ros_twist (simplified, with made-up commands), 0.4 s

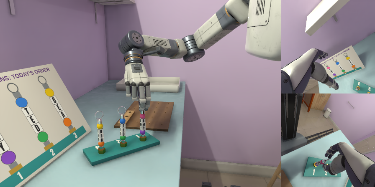R 421 -102 141, 0 0 -100, -40 92 0, 25, tips 15 27 124, 23 66 125, 6 67 125, -10 40 66, -21 39 59. L 625 -19 495, 0 0 -100, -100 0 0, 96, tips 15 12 123, 21 -106 124, 4 -106 125, -13 -107 122, -28 -104 102. Camera 281 565 364, 21 -94 -26, -98 -21 -2

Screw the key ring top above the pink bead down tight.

right_twist: {linear: {x: 0.001, y: -0.001, z: -0.001}, angular: {x: 0.02, y: 0.00, z: 1.52}}
right_gripper: {position: 0.014}
right_thumb: {thumb_x: 0.000, thumb_y: 0.013, thumb_z: 0.000}
right_index: {index_x: 0.000, index_y: -0.011, index_z: 0.001}
right_middle: {middle_x: 0.000, middle_y: -0.014, middle_z: 0.000}
right_ring: {ring_x: 0.000, ring_y: 0.000, ring_z: 0.000}
right_little: {little_x: 0.000, little_y: 0.000, little_z: 0.000}
left_twist: {linear: {x: 0.000, y: 0.000, z: 0.000}, angular: {x: 0.00, y: 0.00, z: 0.00}}
left_gripper: {position: 0.096}
left_thumb: {thumb_x: 0.000, thumb_y: 0.000, thumb_z: 0.000}
left_index: {index_x: 0.000, index_y: 0.000, index_z: 0.000}
left_middle: {middle_x: 0.000, middle_y: 0.000, middle_z: 0.000}
left_ring: {ring_x: 0.000, ring_y: 0.000, ring_z: 0.000}
left_little: {little_x: 0.000, little_y: 0.000, little_z: 0.000}
